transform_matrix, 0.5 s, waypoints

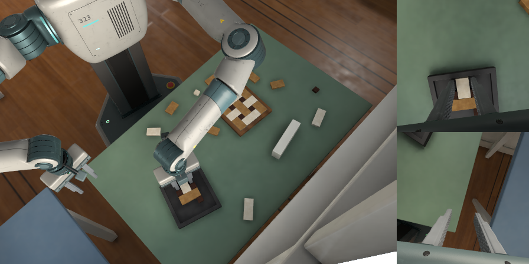R 464 -318 110, 0 0 -100, 32 -95 0, 51. L 609 -61 25, 0 0 -100, 9 100 0, 37. Base. Camera 951 -110 1096, -40 16 -90, 54 84 -8
right matrix: 0.949 0.316 0.004 0.464 0.316 -0.949 0.000 -0.318 0.004 0.002 -1.000 0.110; gripper: 0.051
left matrix: -0.996 0.094 0.001 0.609 0.094 0.996 -0.002 -0.061 -0.001 -0.001 -1.000 0.025; gripper: 0.037
base: 0.000 0.000 0.000

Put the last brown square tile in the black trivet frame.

right matrix: 0.953 0.303 0.001 0.464 0.303 -0.953 0.000 -0.318 0.001 0.000 -1.000 0.110
left matrix: -0.995 0.102 0.001 0.608 0.102 0.995 -0.003 -0.045 -0.001 -0.002 -1.000 0.059
